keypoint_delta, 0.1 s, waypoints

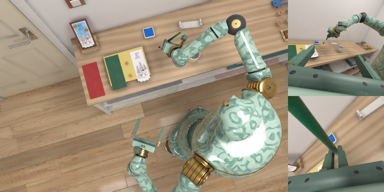R 121 1307 526, -24 69 68, 92 39 -8, 11. L 23 1198 55, 32 7 94, 95 -5 -32, 110. Base. Camera 1471, -1 99 16, 100 1 0

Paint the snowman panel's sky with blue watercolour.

R494505515512504499492496501 L501501500 B500500500
